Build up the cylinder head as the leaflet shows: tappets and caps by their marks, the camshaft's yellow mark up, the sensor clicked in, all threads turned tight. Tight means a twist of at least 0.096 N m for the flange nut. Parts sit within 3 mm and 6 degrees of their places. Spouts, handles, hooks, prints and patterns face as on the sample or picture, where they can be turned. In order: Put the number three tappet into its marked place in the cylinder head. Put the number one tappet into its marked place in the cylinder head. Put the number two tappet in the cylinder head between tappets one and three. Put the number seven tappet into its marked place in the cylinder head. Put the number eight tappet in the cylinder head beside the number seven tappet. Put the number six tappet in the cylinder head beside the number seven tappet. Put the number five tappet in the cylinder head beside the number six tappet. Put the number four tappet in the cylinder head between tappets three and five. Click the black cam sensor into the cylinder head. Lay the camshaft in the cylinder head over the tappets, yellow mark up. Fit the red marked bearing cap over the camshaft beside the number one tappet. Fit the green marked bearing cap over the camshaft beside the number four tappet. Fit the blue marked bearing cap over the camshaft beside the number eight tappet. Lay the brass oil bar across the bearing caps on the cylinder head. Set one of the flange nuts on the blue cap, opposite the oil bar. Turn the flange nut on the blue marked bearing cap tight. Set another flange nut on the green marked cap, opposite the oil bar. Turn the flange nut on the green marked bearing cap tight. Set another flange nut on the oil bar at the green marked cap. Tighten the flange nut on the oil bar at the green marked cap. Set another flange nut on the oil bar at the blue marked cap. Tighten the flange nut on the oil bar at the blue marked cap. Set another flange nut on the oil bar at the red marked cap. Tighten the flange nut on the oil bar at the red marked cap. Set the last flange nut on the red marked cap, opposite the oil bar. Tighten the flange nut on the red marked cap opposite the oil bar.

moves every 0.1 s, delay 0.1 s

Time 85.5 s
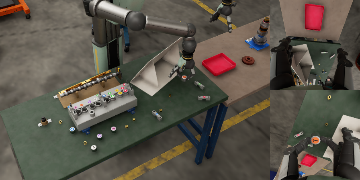C545 R570804577500600500409500541024t500479645i523580645m500521646r477580645e499710580 L637775668500600500552500415126t500576645i523426647m500426647r477426647e600685732

hold
B498496500
B494488500
B491479501
B487471500
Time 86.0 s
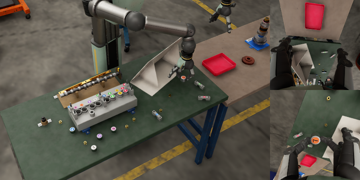C545 R568805576499600499409499541024t500479645i523579645m500521646r477579645e497710579 L635776668500600500552500415126t500576645i523426647m500426647r477426647e598685731

B484463500
B480456499
B478451500
B476446500
B475442500
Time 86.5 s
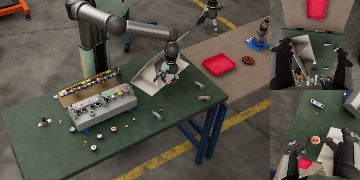C545 R544804566500600500409500541024t500479645i523579645m500521646r477579645e475710570 L610775658500600500552500415126t500576645i523426647m500426647r477426647e576685723

B474439500
B473438500
B473438499
B473438499
B474441500
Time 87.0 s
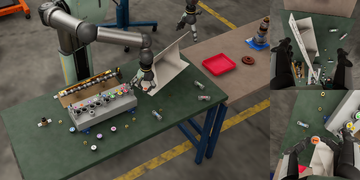C545 R509804552500600500409500541024t500479645i523579645m500521646r477579645e441710557 L576775644500600500552500415126t500576645i523426647m500426647r477426647e543685709

B475443500
B477448500
B480454500
R500499501500501500500 B482460500
B485467500
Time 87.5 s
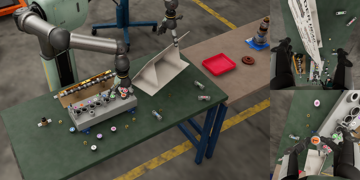C545 R481804541500600500409500542024t500479645i523579645m500521646r477579645e411710545 L548776632500600500552500415126t500576645i523426647m500426647r477426647e513685696

B489474500
B492482500
B496491500
hold
hold
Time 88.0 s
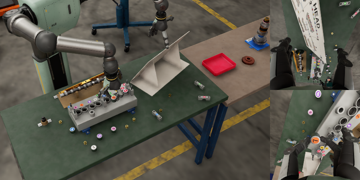C545 R469804536500600500409500542024t500479645i523579645m500521646r477579645e396709538 L536774628501600500552499415126t500576645i523426647m500426647r477426647e499684693

R500502501
hold
hold
hold
hold
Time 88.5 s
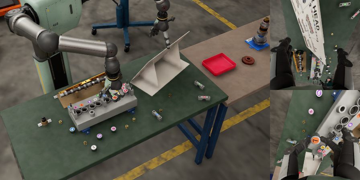C545 R470804537500600500409500542024t500479645i523579645m500521646r477579645e396709538 L537775628500600500552500415126t500576645i523426647m500426647r477426647e500684693

hold
hold
R496500501
R486502502500501500500
R474506503500504499500
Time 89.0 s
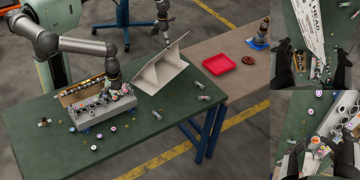C545 R470804537500600500409500542024t500479645i523579645m500521646r477579645e396709538 L537775628500600500552500415126t500576645i523426647m500426647r477426647e500684693

R458512504500512499500
R446516505501520500500e470507478
R437519506501526501500e466505479
R434521508501530501500e462511479
R439523508501528500500e464517482
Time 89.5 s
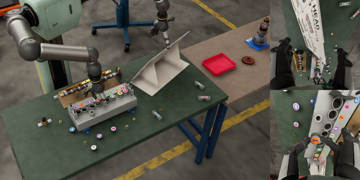C545 R444812540500600499428501570024t500479645i523579645m500521646r477579645e377711525 L537775628500600500552500415126t500576645i523426647m500426647r477426647e500684693

R449524506501522500500e473518488
R466522503500513501500
R482519501500505501500
R493512501
R497505501
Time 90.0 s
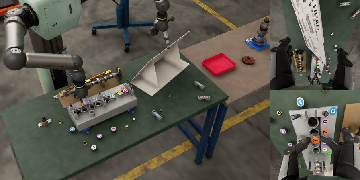C545 R425824542500600500450500587024t500479645i523579645m500521646r477579645e361719518 L537775628500600500552500415126t500576645i523426647m500426647r477426647e500684693

R498501500
hold
hold
hold
hold
hold
